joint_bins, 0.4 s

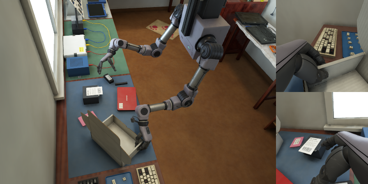R joints 22 0 92 38 -75 15, 598 -118 905, -6 69 -72, 100 7 -2, 96, tips 15 -12 123, 26 105 124, 5 106 125, -16 106 122, -40 102 103. L joints 13 10 78 -39 -83 133, 507 494 830, 50 29 -82, 50 -87 0, 5, tips 15 -35 124, 21 -55 125, 5 -55 125, -11 -54 122, -29 -53 109. Torso joints 461. Base. Camera 729 1036 1989, -21 -63 -75, -97 24 7

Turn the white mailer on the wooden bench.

128 128 128 128 128 128 255 128 128 128 128 128 128 128 128 128 128 128 128 128 128 128 133 119 123 118 104 148 0 128 128 128 128 128 128 128 128 128 128 128 128 128 128 128 128 128 128 128
